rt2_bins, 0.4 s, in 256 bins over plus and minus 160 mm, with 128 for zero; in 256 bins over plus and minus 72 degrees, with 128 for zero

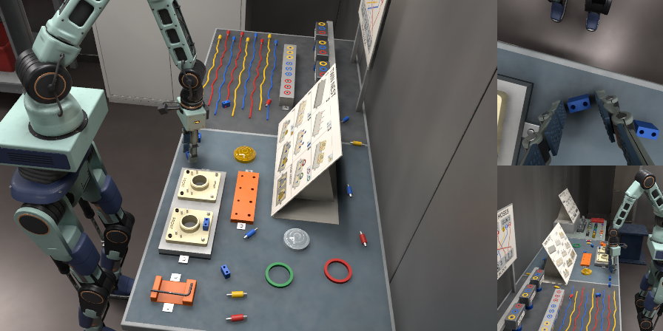R 348 137 30, -7 -4 -100, -49 87 0, 43. Base. Camera 589 -889 1001, -4 71 -70, 99 9 4

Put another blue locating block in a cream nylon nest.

0 128 128 128 128 128 128 235 128 128 128
